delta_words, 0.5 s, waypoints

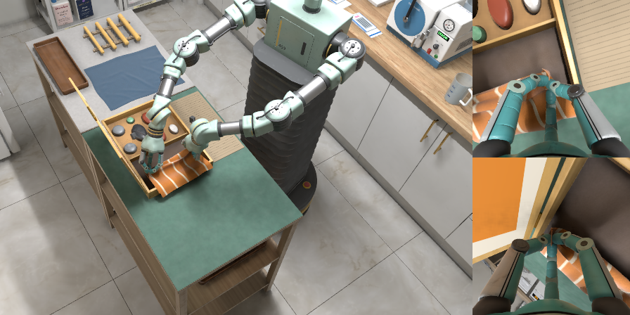R -213 1526 1027, -15 85 -50, 79 41 46, 2, tips 0 -6 146, 9 5 145, -8 6 145. L -46 1526 1142, -16 92 35, 69 -15 71, 5, tips 0 -2 145, 10 -7 146, -14 -9 141. Base. Camera 1604, 7 81 59, 100 -9 0

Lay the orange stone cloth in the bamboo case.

R left 38 down 23 away 56 tipaway 3 tipright 1 open 6t500517489i481489487m519487486 L left 38 down 23 away 56 tipnear 1 ccw 1 tipleft 5 open 3t500486491i480512486m508505497 B500500500
